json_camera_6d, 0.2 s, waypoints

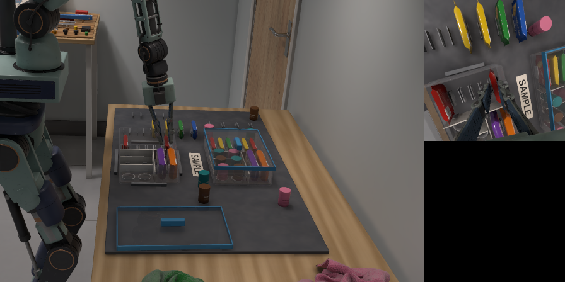R -146 -13 1875, 10 90 42, 99 -15 9, 18. Base. Camera 822, 8 -91 -41
{"arm": {"position": [-0.146, -0.013, 1.875], "rotation": [-0.140, -0.408, 0.902, 0.985, -0.147, 0.087], "gripper": 0.018}, "base": [0.000, 0.000, 0.000]}

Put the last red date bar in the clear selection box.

{"arm": {"position": [-0.145, -0.019, 1.872], "rotation": [-0.140, -0.408, 0.902, 0.985, -0.146, 0.088], "gripper": 0.029}, "base": [0.000, 0.000, 0.000]}
